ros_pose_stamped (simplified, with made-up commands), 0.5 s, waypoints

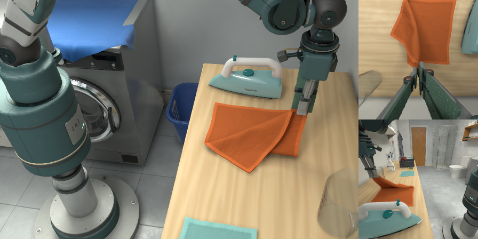R 937 -38 966, 0 -1 -100, 5 100 -1, 4. Camera 759 -850 1662, -17 70 -69, 98 19 -6
pose: {position: {x: 0.9366, y: -0.0375, z: 0.9658}, orientation: {x: -0.023, y: -1.000, z: 0.006, w: 0.001}}
gripper: {position: 0.0040}

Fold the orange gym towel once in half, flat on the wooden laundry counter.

pose: {position: {x: 0.9412, y: 0.0637, z: 0.9021}, orientation: {x: -0.022, y: -1.000, z: -0.001, w: 0.002}}
gripper: {position: 0.0003}
